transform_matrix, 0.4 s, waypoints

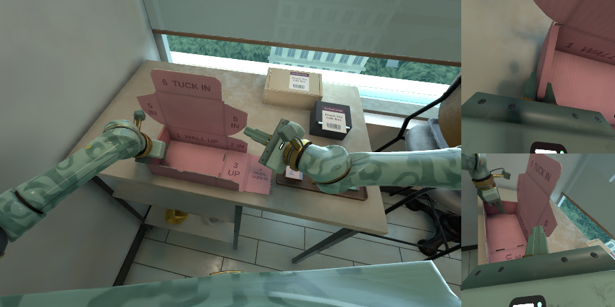R 449 -78 190, 72 64 -27, 66 -51 55, 0. L 521 198 29, 45 -13 -88, -27 -96 1, 9. Base. Camera 113 -5 584, 57 -4 -82, -7 -100 0
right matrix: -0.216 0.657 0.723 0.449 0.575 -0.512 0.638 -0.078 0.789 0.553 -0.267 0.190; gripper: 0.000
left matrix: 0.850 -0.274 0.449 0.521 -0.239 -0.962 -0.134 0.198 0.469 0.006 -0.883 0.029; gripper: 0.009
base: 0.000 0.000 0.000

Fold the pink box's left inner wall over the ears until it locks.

right matrix: 0.317 0.540 0.780 0.437 0.271 -0.840 0.471 -0.101 0.909 0.062 -0.413 0.161
left matrix: 0.851 -0.268 0.451 0.521 -0.231 -0.963 -0.135 0.198 0.471 0.010 -0.882 0.029; gripper: 0.005
base: 0.000 -0.001 0.000
